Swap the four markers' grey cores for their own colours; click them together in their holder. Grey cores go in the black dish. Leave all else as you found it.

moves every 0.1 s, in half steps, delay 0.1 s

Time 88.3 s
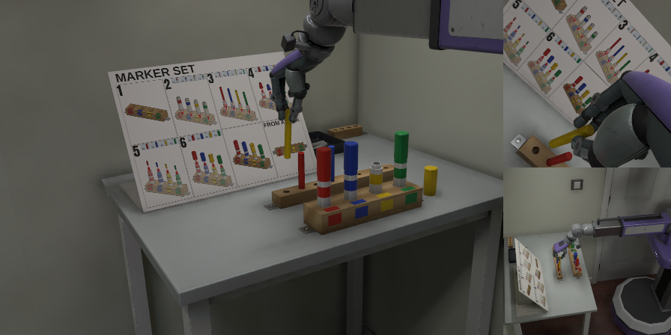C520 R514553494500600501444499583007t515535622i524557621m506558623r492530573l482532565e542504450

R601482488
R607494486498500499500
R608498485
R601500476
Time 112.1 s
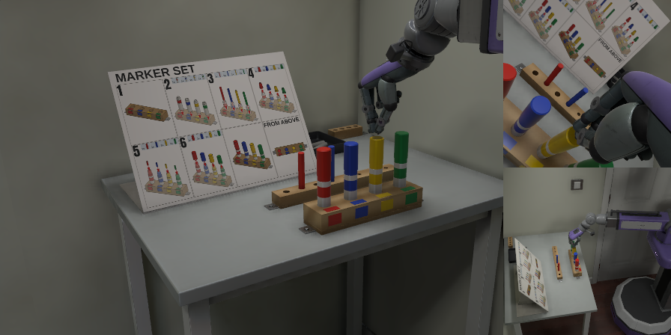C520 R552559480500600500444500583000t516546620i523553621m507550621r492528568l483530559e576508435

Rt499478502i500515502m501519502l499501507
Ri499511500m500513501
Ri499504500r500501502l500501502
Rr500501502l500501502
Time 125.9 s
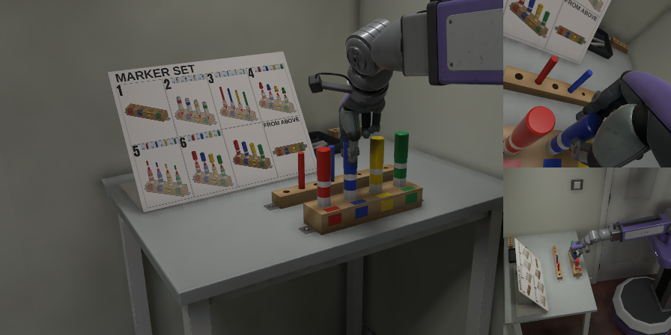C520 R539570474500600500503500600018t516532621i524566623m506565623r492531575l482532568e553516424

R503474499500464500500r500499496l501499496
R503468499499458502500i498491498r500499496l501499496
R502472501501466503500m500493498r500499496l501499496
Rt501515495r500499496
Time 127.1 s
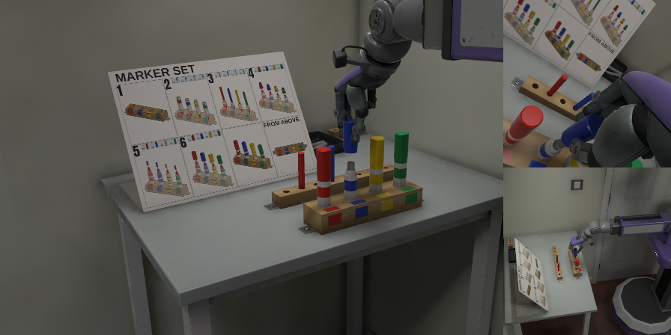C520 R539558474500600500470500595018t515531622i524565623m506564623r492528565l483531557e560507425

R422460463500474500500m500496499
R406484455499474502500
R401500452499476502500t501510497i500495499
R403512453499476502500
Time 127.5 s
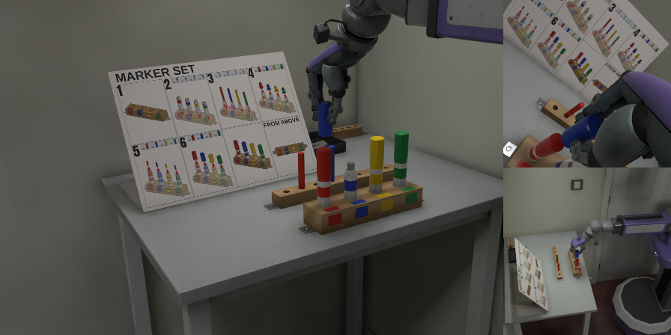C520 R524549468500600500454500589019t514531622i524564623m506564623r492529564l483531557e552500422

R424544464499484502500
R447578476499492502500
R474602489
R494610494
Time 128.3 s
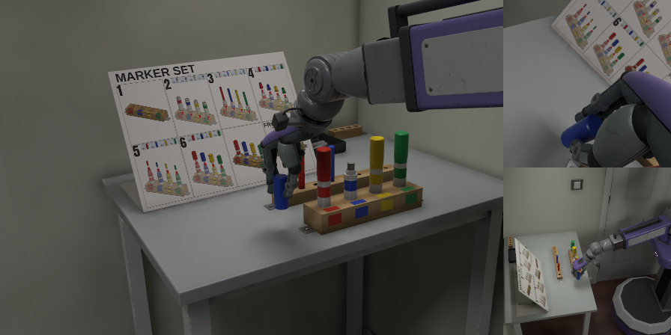C520 R506581460500600500444500583019t514531622i524564623m506564623r492529564l483531557e539526418

R503548499
R503526499t501507498i499497499m500497499
R503510499t500502500i500499500m500499500
Rt500499500i500501500m500501500r500500501
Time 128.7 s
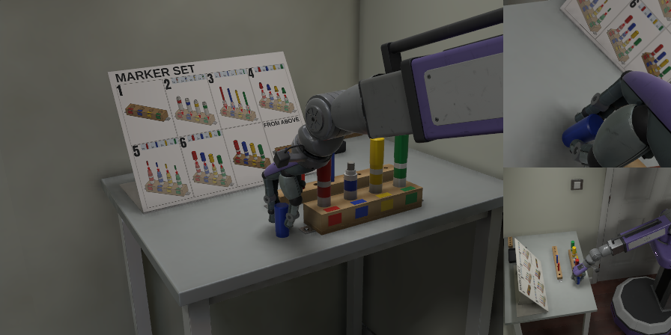C520 R506592459499600500444500583018t514531622i524564623m506564623r492529564l483531557e539535419

Rr500500501
Rt500499500i500501500m500501500r500500499
Rt500499500i500501500m500501500r500500499
Rt500497500i500504500m500503500
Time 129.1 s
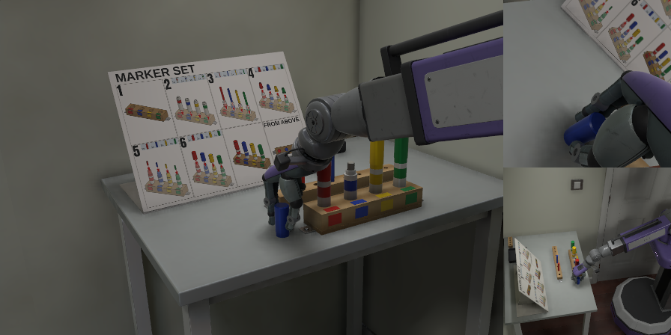C520 R506593459500600500444500583021t514529622i525566623m506566623r492529565l483531557e539536419

Rt500494500i500507500m500506500r500500503l500500503
Rt501494500i499507500m500507500r499501507l500500504
Rm500504500r499501505l500500509
Rr499502508l500501509
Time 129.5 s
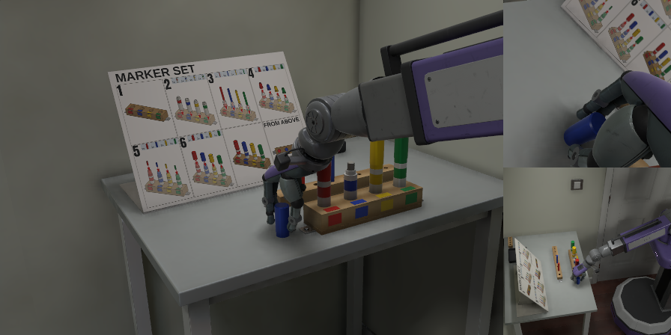C520 R506593459500600500444500583033t514524622i524572624m506571623r492529568l483531559e539536419

Ri500500499r499501507l500501508
Rl500501506
Rl500501502
Rl500501502
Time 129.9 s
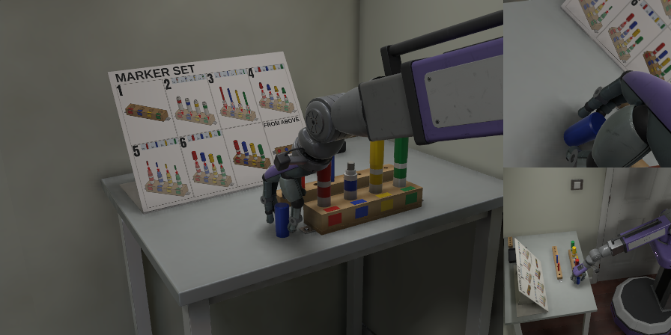C520 R506593459500600500444500583036t515522622i524573623m506573623r491531577l482532569e539536419

hold
hold
R500472500
R500440500
R502412501
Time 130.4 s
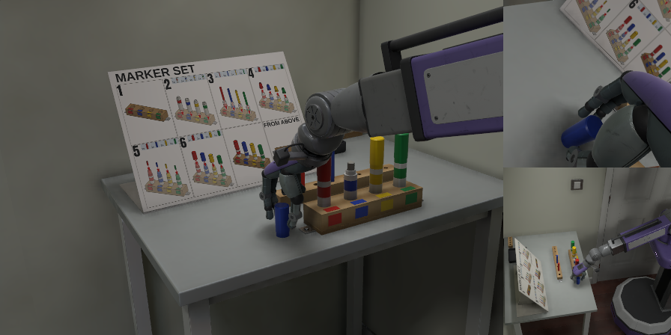C520 R506590460500600500444500583036t515522622i524573623m506573623r491531578l482532570e539534419

R502396501t500502500m501498500
R502388501t500504500i500497501m501496500
R504388502t500504500m500496500
R526402511i500496500
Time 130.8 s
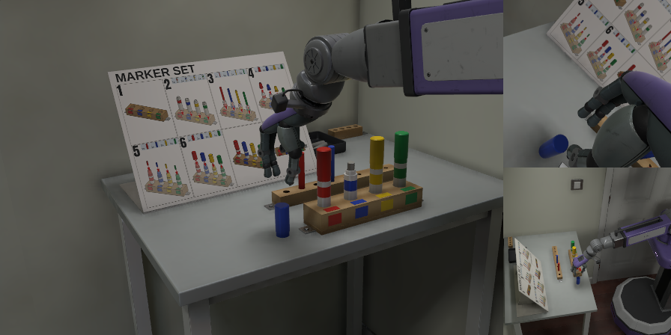C520 R506569460500600500444500583031t515525622i524572623m507570623r491531578l482532570e539518418

R551422523t500504499m500497499
R579456535t500501500m500500499
R596486542m500501500
R603504545t500499500
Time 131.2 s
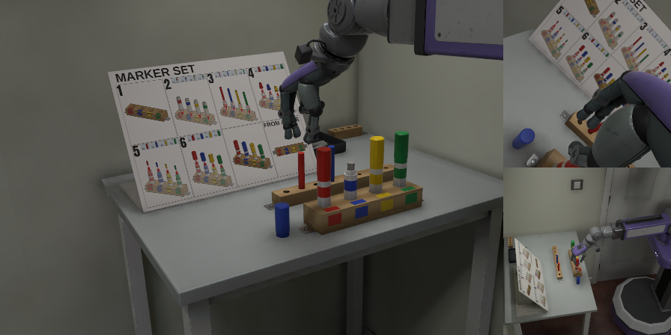C520 R518556465499600500444500583026t515528622i524569623m506568622r491531578l482532570e547505421

R599506544
R583504535
R562502524
R534500513
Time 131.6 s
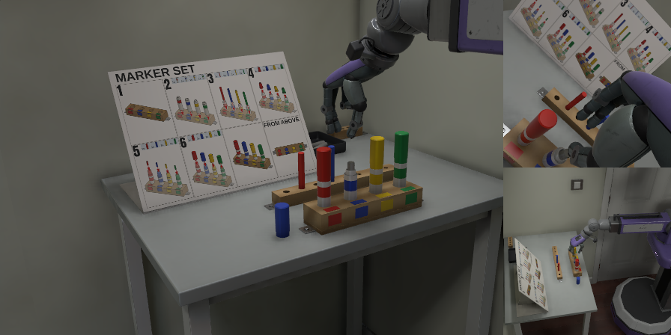C520 R536557473499600500444500583027t515527622i524569623m506569623r491531578l482532570e562506428

hold
hold
R501500498
hold
R501514498t500502500i500497500m500497500
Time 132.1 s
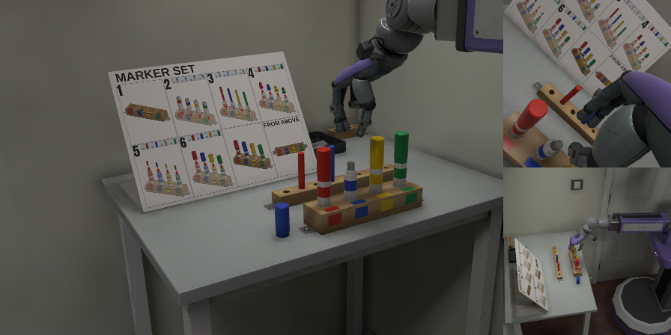C520 R539557474500600500444500583027t515527622i524569623m506569623r491531578l482532570e566506429

R501540498t500504499i500498500m500498499r500500498l501500500
R501562498t500501500i500499500m500499500r500501500l500500501
R502568496t500501500m500499500
R502558496t500504500i500498500m500498500r500499497l500500499
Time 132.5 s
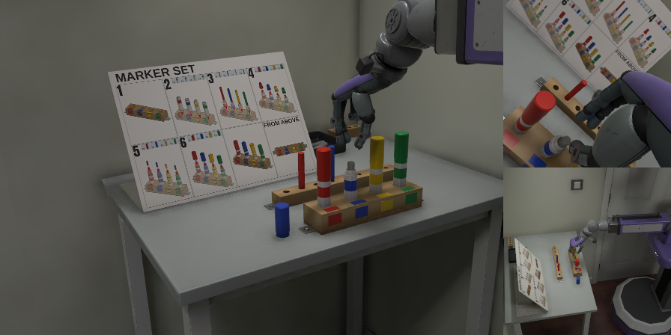C520 R539564474500600500444500583022t515529621i524567623m506567622r491531578l482532569e566512429

R501536498t500499500i499500500m500501500r500500499l500500501
R500518500t500504499i500497499m500498499r500499498l501500499
Rt500498500i501500500m500500501r500500501l500501502
Ri500500501m500500501
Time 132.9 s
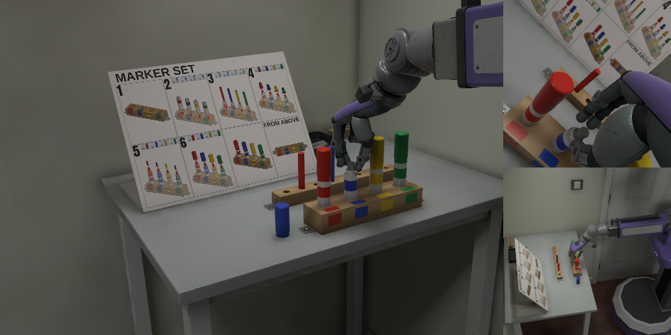C520 R539573474500600500444500583020t515530621i523566623m506566622r491531578l482532569e565519429

Rt500499501i500502501m500500501
Rt500503501i500497500m500496500
Ri500493499m500494500r500500499
Rt500505500i500493499m500494500
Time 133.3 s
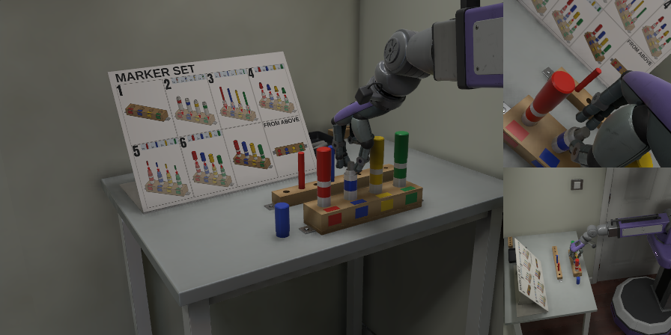C520 R539574474500600500444500583020t515530622i524566623m506565623r491531579l481533571e565520429

Rt500505500i500494499m500494500
Rt500504500i500495499m500494500
Rt500502500i500495499
Rt500499500i500495499m500500499
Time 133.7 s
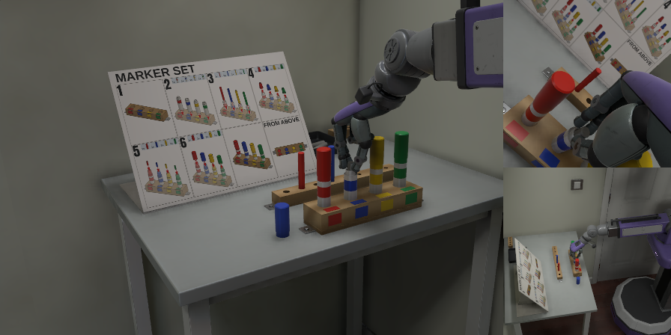C520 R539574474500600500444500583007t515535622i524557622m506558624r491531579l481533571e565519429

Rt500505498i500499500m500496498l501500500
Rt500508497i499500500m500495498r500499496l501499497
Rt500507498m500496499l501499496
Rm500496498r500499496l501499496
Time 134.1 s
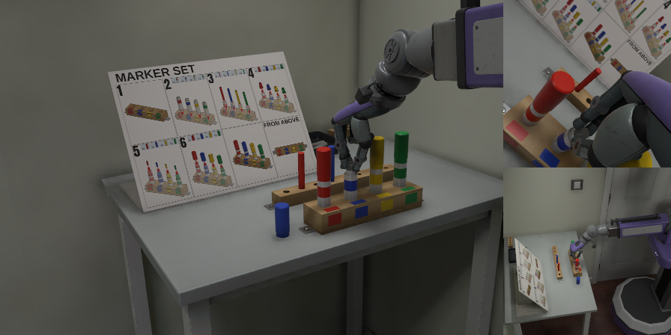C520 R539574474500600500444500583005t516535622i524555621m507557623r491531578l482532570e565519429

Ri500498499r500499496l501500497
Rr500499496l501500498
hold
Rr500500497l501500499
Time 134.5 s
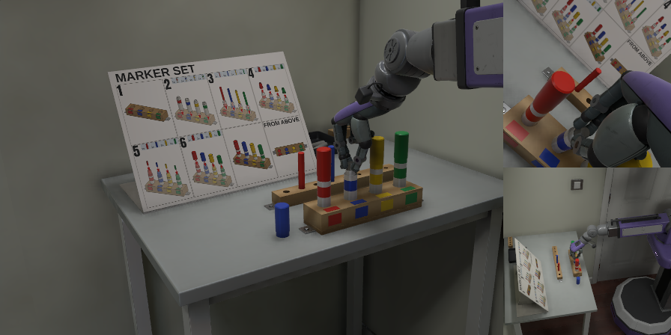C520 R539574474500600500444500583005t516536622i524555621m507557623r491530573l482531565e565519429

R503492499
R503480499
R501462498
R500444500
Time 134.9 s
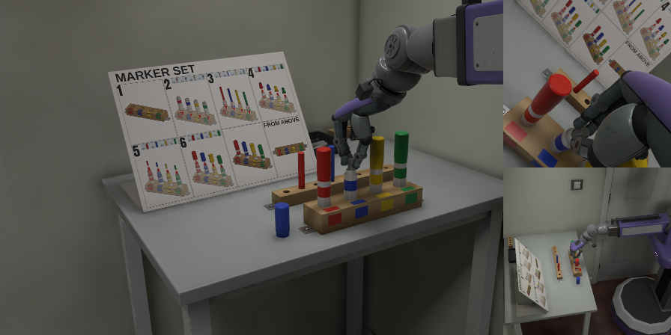C520 R539571474500600500444500583005t516536622i524555621m507557623r491530571l483531563e566518429

R500432500
R503424499
R503424499
R503432499
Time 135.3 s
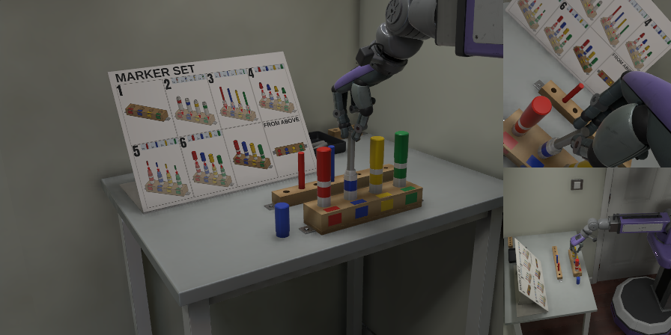C520 R539557474500600500444500583005t516536622i524555621m507557623r491530571l483531563e565508429

R498440504
R495448509m499495499r500500498
R489460530500502500500t499506498
R482478560500506500500l501500500
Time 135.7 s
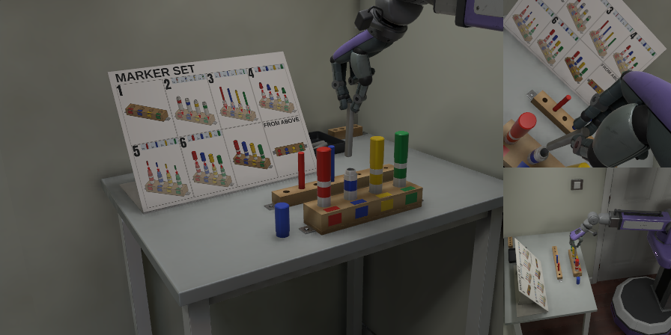C520 R538545475500600500444500583005t516536622i524555621m506557624r492530571l483531563e565498430

R492494584500512500500r500500498
R518502593502516501500
R543504590502518501500
R557504589502518501500
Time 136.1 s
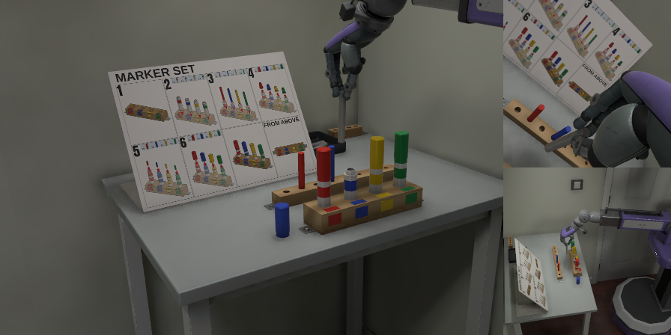C520 R538544492500600500451500587005t516536622i524555621m506557624r492530571l483531563e562495444

R561504586500518500500
R562504587501520498500
R563504586501520498500
R560504584503518499500
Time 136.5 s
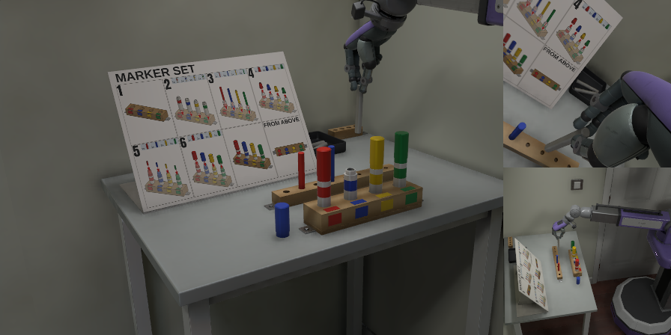C520 R550545510500600499464501593005t516536622i524555621m506557624r492530570l483531563e569496460

R554502574502516501500
R543500559502514501500
R528500537503510499500
R512498515
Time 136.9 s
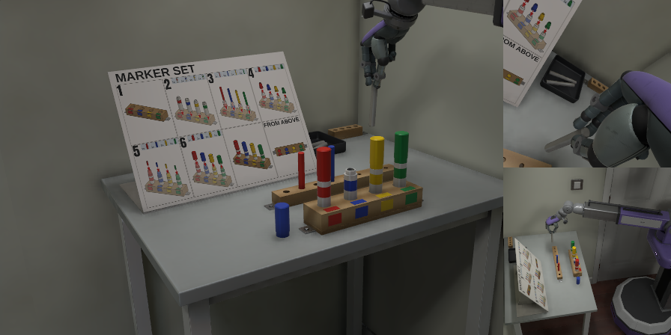C520 R560546525499600500474500596005t516536622i524555621m506557624r492530570l483531563e575497473

hold
hold
hold
hold
hold
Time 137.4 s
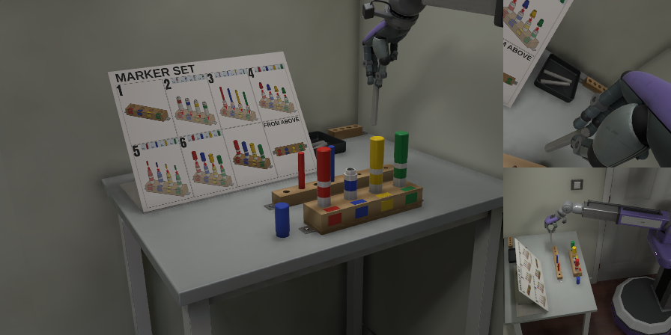C520 R561546526500600501475499597005t516536622i524555621m506557624r492530570l483531563e576497475

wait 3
Ri500499500m500495497r500500498 B503500500
B513500500
B526500500
B537500500
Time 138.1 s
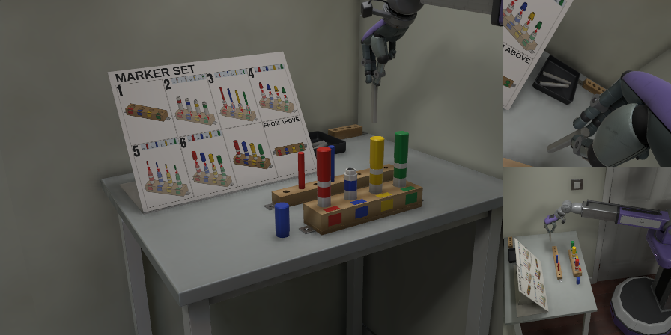C520 R560546528500600501475499597005t516536622i524555621m506557623r492530570l483531563e575497476

B546500499
R500500500 B551500499
B553500500
B549501500
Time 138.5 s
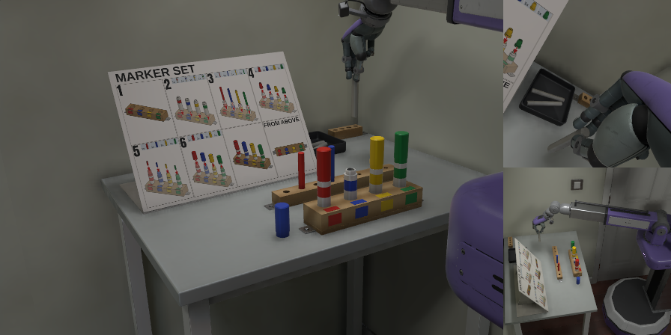C520 R552546547500600501475499597005t516536622i524555621m506557623r492530570l483531562e568497493

B542501499
B533500499
B520500500
hold
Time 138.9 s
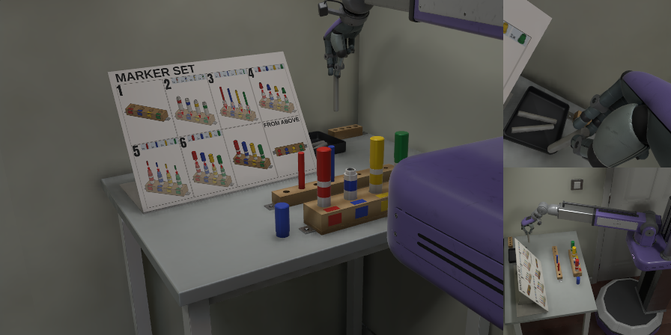C520 R545546563500600500475500597005t516536622i524555621m506557623r492530570l483531562e560497510

hold
hold
hold
hold
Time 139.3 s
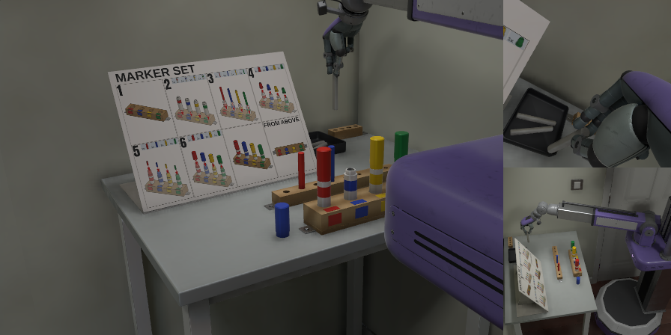C520 R545546563500600501475499597005t516536622i524555621m506557623r492530570l483531562e559497511

hold
hold
R485510508504494502500t498507498l501500500
R466522521507490504500r500500498
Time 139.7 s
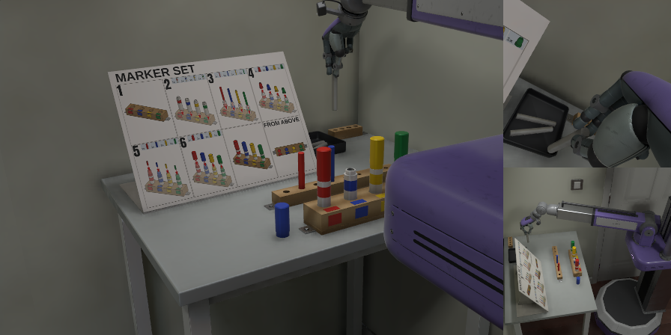C520 R545546563500600501475499597005t516536622i524555621m506557623r492530570l483531562e559497512

R450534535512484504500r500500497
R440542541513482505500i499499500
R435546542515480506500
R435548542514480507500
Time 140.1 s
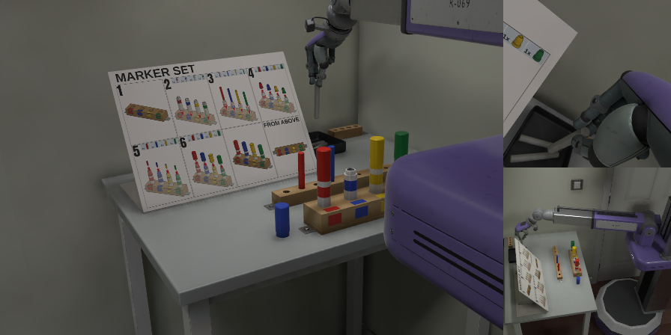C520 R533554571497600508464491593005t515536622i524555621m506557623r492530569l483531562e554505516

R441556539512482507500
R452564531509486505500
R469568520
R484562509
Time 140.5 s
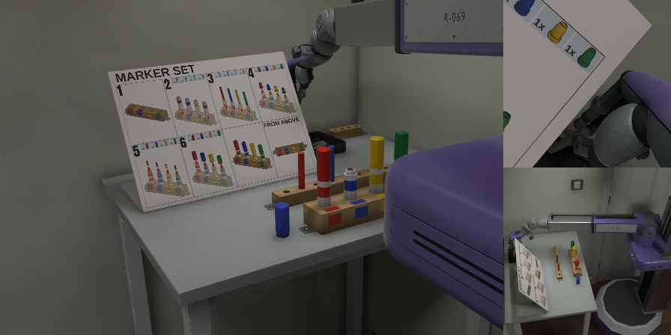C520 R522567579492599514454484587005t515536622i523555621m506557623r492530569l483531562e548517524

R495544502502500501500
R502528501
R515516506
R529512513
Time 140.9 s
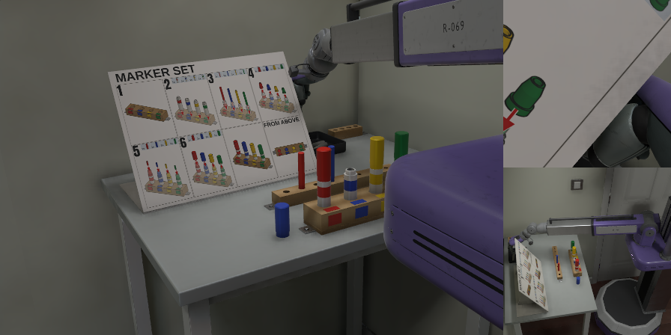C520 R521575580492599515454483587005t515536622i523555621m506557623r492530569l483531562e546527525

R542512520
R548520525
R550530529
R549536531t501505498m500495499
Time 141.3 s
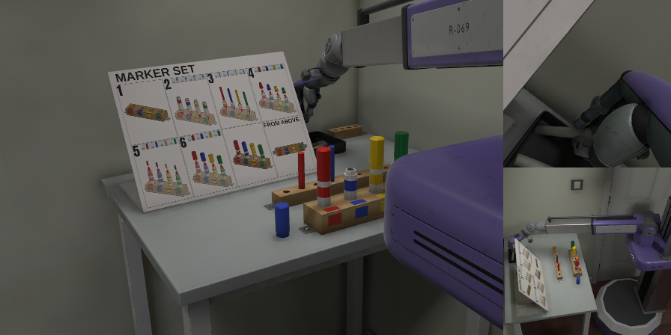C520 R529579584492599515454483587005t514536622i523555621m506557623r492530569l483531562e553530529

R542542527t501506498r499500499
R534546525i500499500r499500500l500500502
R524550519
R517544516t500505498m499496498l500500501
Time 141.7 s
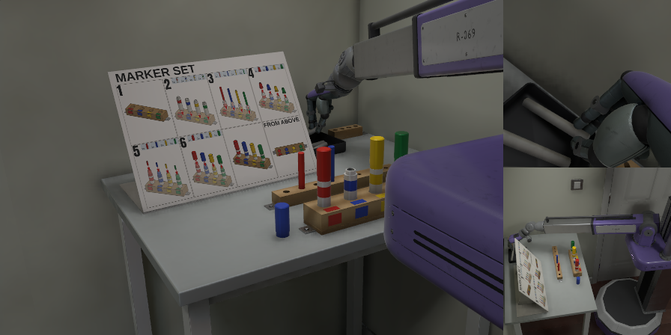C520 R537588590492599515454483587006t515535623i524555621m507557624r492530570l483531562e560537535

R510526507t500501500i500499500m500499500r500500499l501500500
R504508500t500497501i500502501m500503501r500500501l501500501
Rt500494501i500506502m500508501r500501503l500501502
Rt500492500i500509502m500509499l500501504
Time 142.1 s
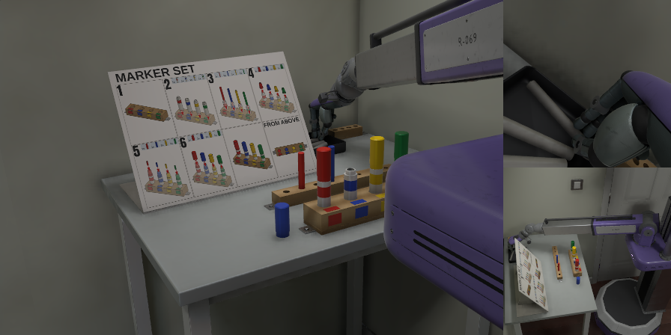C520 R539594592492599515454483587005t515536622i524556621m506557624r492530571l483531563e562543537

Rt500493500i500508502m500508499r500501503l500501504
Rm500504499r500501503
Rt500498500r500501503l500501502
Ri500501500l500501502
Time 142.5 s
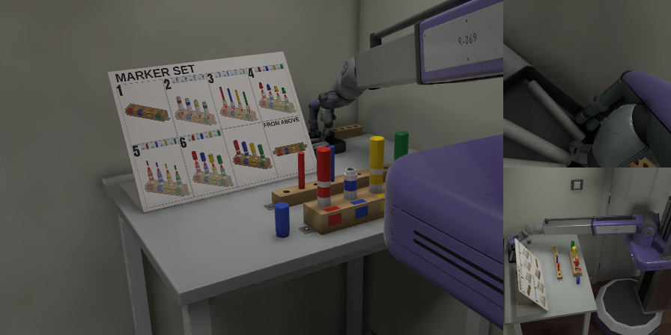C520 R539594592492599515454483587021t515529622i524565623m506566623r492531576l482532567e562543537

Rt500499500r500500502l500501502
Rt501498500l500500503
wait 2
Rt500501500l500500501
Rt500501500
